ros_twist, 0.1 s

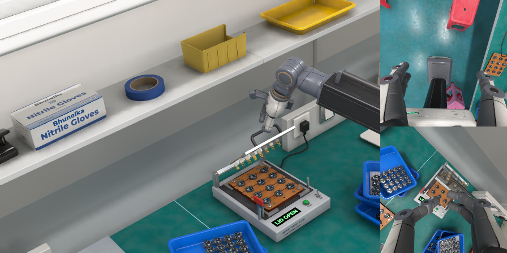R 223 -864 398, 0 -48 -88, -72 -61 33, 13, tips 0 -16 143, 12 15 144, -12 15 144. L 546 -62 454, 0 0 -100, 0 -100 0, 126, tips 0 75 145, 12 -74 147, -12 -74 147. Camera 1216 274 1350, -46 -72 -53, -80 59 -11

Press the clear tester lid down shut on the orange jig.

right_twist: {linear: {x: -0.089, y: -0.168, z: -0.060}, angular: {x: -0.17, y: -0.85, z: -1.34}}
right_gripper: {position: 0.027}
right_thumb: {thumb_x: 0.000, thumb_y: 0.000, thumb_z: 0.000}
right_index: {index_x: 0.000, index_y: 0.000, index_z: 0.000}
right_middle: {middle_x: 0.000, middle_y: 0.000, middle_z: 0.000}
left_twist: {linear: {x: 0.000, y: 0.000, z: 0.000}, angular: {x: 0.00, y: 0.00, z: 0.00}}
left_gripper: {position: 0.126}
left_thumb: {thumb_x: 0.000, thumb_y: 0.000, thumb_z: 0.000}
left_index: {index_x: 0.000, index_y: 0.000, index_z: 0.000}
left_middle: {middle_x: 0.000, middle_y: 0.000, middle_z: 0.000}
